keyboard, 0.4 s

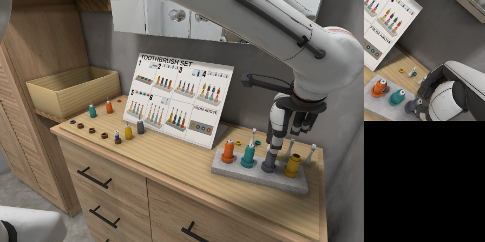R 261 325 459, 0 100 1, 41 -1 91, 27, tips 22 42 177, 34 91 178, 9 91 178, -14 55 91, -30 54 82. Camera 455, 1 49 87, 100 -2 0

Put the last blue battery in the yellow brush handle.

> a30 r33 w9 q4 ring 0 2 3 little 0 0 3
